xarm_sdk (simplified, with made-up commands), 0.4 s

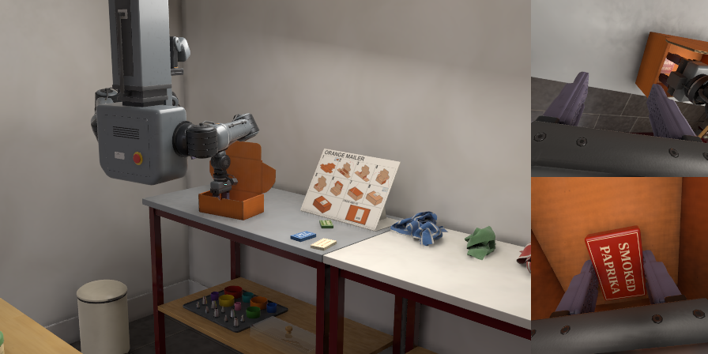R 504 53 17, 0 0 -100, -100 -3 0, 54. L 532 276 209, 1 -34 -94, 3 -94 34, 72. Base. Camera -1683 -1735 790, 80 56 -22, 58 -82 0
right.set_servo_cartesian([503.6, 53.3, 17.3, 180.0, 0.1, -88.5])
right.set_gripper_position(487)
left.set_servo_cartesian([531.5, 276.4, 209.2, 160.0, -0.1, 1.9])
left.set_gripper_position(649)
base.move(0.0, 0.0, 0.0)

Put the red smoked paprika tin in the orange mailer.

right.set_servo_cartesian([503.6, 53.3, 17.4, 179.9, 0.1, -88.5])
right.set_gripper_position(677)
left.set_servo_cartesian([531.5, 276.2, 209.5, 160.0, -0.1, 1.9])
base.move(0.1, 0.0, 0.0)
